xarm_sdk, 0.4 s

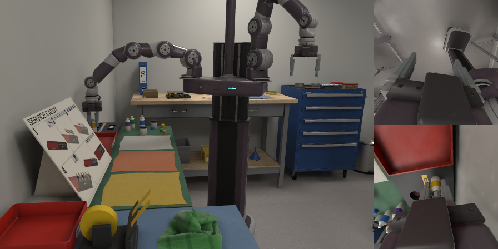R 371 -626 67, 0 0 -100, 46 -89 0, 26. L 202 403 355, 0 1 -100, -1 -100 -1, 94. Base. Camera 1664 392 431, -91 -34 -22, -35 94 1
right.set_servo_cartesian([370.5, -625.6, 67.3, -179.9, -0.1, 27.6])
right.set_gripper_position(239)
left.set_servo_cartesian([202.1, 402.5, 354.8, -179.6, 0.2, -0.5])
left.set_gripper_position(850)
base.move(0.0, 0.0, 0.0)

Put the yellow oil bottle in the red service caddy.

right.set_servo_cartesian([370.7, -625.4, 57.2, -180.0, -0.1, 27.6])
right.set_gripper_position(201)
left.set_servo_cartesian([202.1, 402.6, 354.8, -179.6, 0.2, -0.5])
base.move(0.0, -0.1, 0.0)
